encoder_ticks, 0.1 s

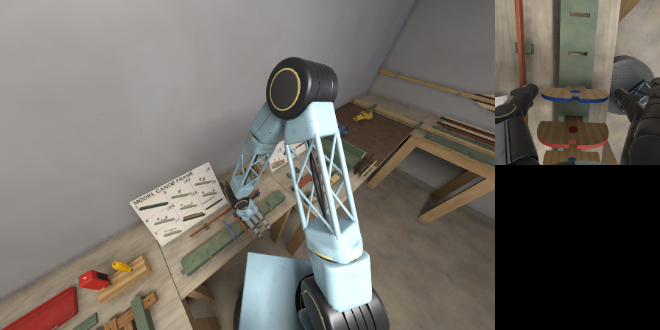R joints -21 41 26 136 -82 31 -105, 421 253 88, 18 -18 -97, -69 -72 1, 133, tips 0 -81 176, 30 120 161, 0 75 178, -30 120 161. Torso joints 652. Base. Camera 18 214 952, 66 9 -74, 13 -99 0
1810,2517,2339,3592,1112,2405,854,133,0,-81,176,30,120,161,0,75,178,-30,120,161,652,0,0,2048

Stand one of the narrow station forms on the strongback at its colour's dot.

1811,2515,2341,3593,1115,2406,851,131,0,-79,176,30,124,157,0,76,178,-30,124,157,652,0,0,2048
